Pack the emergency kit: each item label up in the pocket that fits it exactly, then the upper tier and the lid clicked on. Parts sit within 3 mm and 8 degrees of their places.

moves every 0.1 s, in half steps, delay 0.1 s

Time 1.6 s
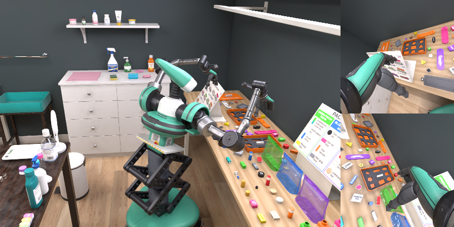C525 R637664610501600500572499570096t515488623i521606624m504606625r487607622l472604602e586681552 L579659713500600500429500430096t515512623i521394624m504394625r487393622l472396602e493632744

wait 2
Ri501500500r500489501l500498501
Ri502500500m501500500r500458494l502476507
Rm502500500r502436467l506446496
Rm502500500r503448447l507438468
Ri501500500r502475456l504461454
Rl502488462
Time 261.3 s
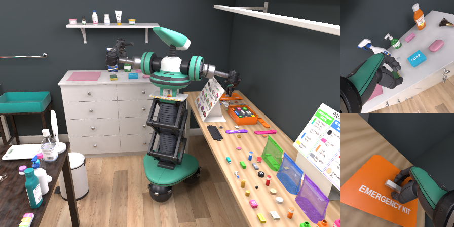C525 R651735872500600500480500598029t515525624i523569626m506568625r490540566l479539559e631660774 L395658890500600500508500400022t515471625i524435626m507434625r490460566l479461559e385629784

hold
Rt500505500i500494500m500494500
Rt500511500m500490500
Rt500510500i500494500m500495500
Rt500504500i500494500m500495500
Rt501506498i500495499m500496498
Rt503524490i498487495m499486493r500500498l500501498
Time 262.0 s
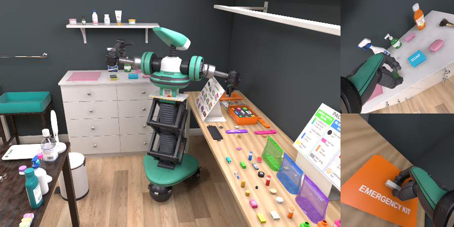C525 R651735872500600500480500598014t515533625i524562626m506562626r490540566l479539559e631660774 L394658890500600500508500400022t515471625i524435626m507434625r490460566l479461559e385629784

Rt506539479i497481491m499480489r500500497l501500497
Rt505539478i497481491m499480489
Rt505539478i497480491m499479489r500500497l501501498
Rr500500497l501500498
Rt505537480i496481492m500480490l500500498
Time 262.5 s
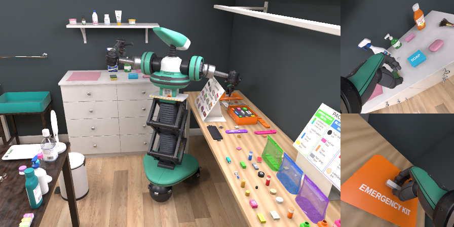C525 R651735872500600500480500598010t515535623i524560625m504559625r490540563l479539556e631660774 L395658890500600500508500400022t515471625i524435626m507434625r490460566l479461559e385629784

Rt504533484i495484494m497482492r500500497l500500498
Rt503528487i496488495m496485493l500500498
Rt502522491i497491496m495488494r500501497l500501498
R500496500t502518493i498492497m498489495l500501498
R500492500t502516495i498493498m498490496r500501498
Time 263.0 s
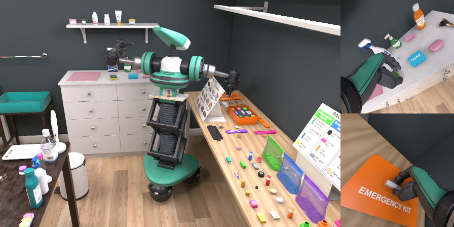C525 R651735872500600500480500598010t515535624i524560625m507560625r490540559l479540553e631660774 L395658890500600500508500400022t515471625i524435626m507434625r490460566l479461559e385629784

R500478500t502519493i498491497m499489495l500501499
R500460500t503524490i498488496m499487494r499501499l500501499
R501436496500502500500t503525489i498488495
R500410492500504500500t503528488i498486495m499485493r499501499
R503394470500514500500t503529487i498485494m499484492r500501499
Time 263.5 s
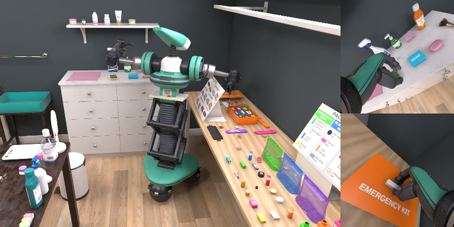C525 R651729872500600500480500598011t516534624i523560625m506560625r490542557l478541551e632658772 L395658890500600500508500400022t515471625i524435626m507434625r490460566l479461559e385629784

R505394437500528500500
R507406403498540501500
R507418384500548502500
R506430380500552502500t502527488i497487495m498485493
R507442386500550500500e459442389
